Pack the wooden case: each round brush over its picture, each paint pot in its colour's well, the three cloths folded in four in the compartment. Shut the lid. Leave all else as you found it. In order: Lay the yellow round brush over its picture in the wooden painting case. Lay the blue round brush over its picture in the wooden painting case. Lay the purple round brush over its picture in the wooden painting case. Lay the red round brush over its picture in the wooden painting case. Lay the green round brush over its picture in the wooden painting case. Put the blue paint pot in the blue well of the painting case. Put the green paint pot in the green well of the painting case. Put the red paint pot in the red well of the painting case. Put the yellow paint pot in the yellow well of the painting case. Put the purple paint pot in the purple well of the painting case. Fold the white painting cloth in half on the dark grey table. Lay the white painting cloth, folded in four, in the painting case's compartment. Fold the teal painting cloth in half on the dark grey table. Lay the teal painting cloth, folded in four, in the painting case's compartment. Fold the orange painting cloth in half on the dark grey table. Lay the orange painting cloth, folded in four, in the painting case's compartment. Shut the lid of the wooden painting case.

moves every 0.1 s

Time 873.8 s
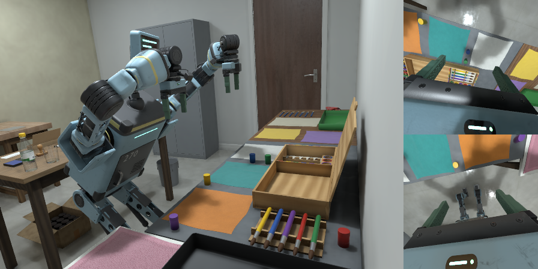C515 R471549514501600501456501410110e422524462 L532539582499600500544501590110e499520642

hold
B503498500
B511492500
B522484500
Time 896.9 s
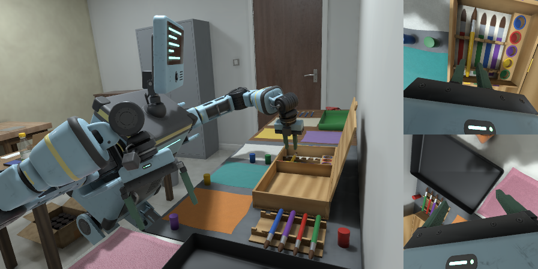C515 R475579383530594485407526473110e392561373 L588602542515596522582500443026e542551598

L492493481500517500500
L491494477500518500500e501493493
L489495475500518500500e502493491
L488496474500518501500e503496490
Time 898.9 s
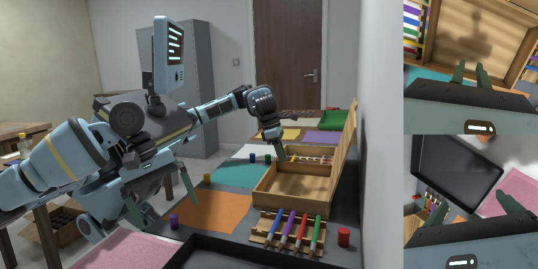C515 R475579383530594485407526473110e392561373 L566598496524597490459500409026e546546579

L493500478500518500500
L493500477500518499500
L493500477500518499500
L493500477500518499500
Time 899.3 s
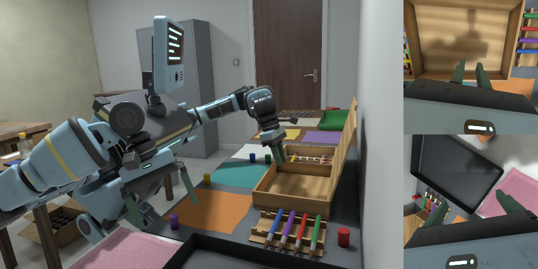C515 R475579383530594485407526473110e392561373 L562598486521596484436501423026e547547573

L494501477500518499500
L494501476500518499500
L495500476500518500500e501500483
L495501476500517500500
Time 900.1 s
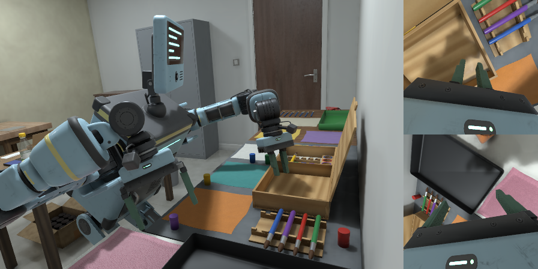C515 R475579383530594485407526473110e391560373 L557599467512596475406503465026e548550558

L494502479500518499500
L494502479500518499500
L493503476500518499500
L491503473500518499500
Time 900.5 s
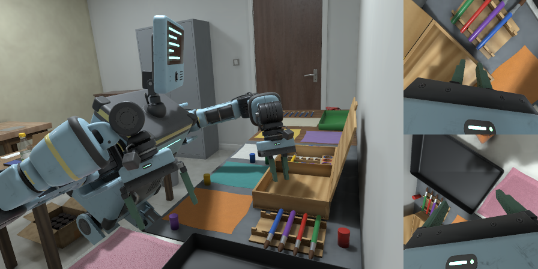C515 R475579383530594485407526473110e391560373 L553600457506596473400504493026e547552549

L489505470501518499500
L488506468501518498500
L487507469500518498500
L487507471500518498500
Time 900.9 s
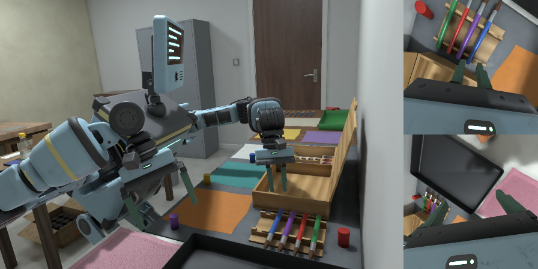C515 R475579383530594485407526473110e391560373 L548602444500596472402506520026e543555536

L488508473500517498500
L489508475500516498500
L491512480500513499500
L494516486500508499500
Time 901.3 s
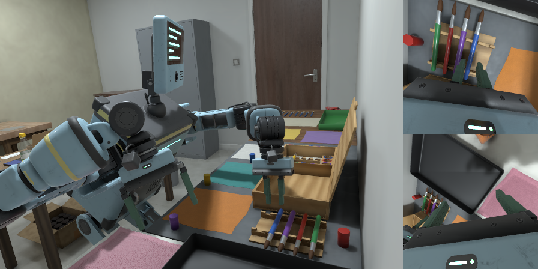C515 R475579383530594485407526473110e391560373 L542607432495596473411508544026e539559525

L497516492500504499500
L499513498
L500507500
hold
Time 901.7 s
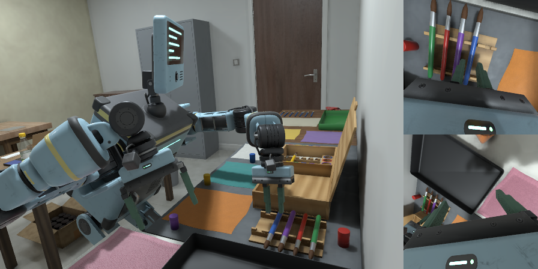C515 R475579383530594485407526473110e391560373 L541612431496596473412509546026e538562523

L500500500
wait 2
L500503500
L500506500
L501512500
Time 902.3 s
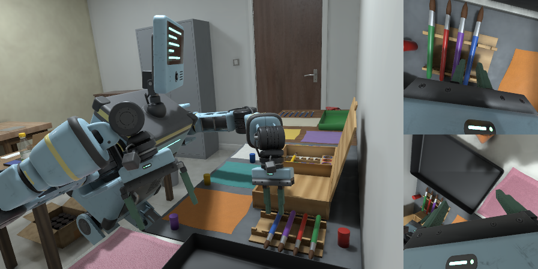C515 R475579383530594485407526473110e391560373 L542614431496596473412509546026e538563523

L501517499500499501500
L501517499
L501515499500500500500
L501511500
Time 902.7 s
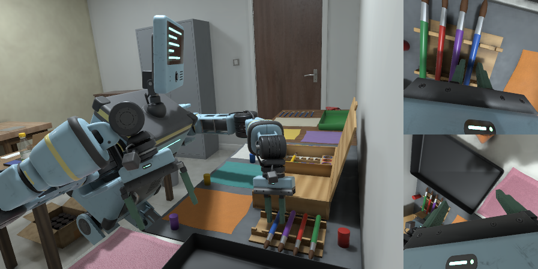C515 R475579383530594485407526473110e391560373 L542621431495596473411508546026e538566523

L501506500
L501502500
hold
hold
hold
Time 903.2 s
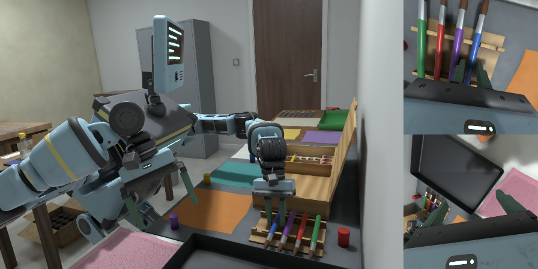C515 R475579383530594485407526473110e391560373 L542622431495596473411508546026e538567522

L500500500500500500494
hold
L500500500500500500494
hold
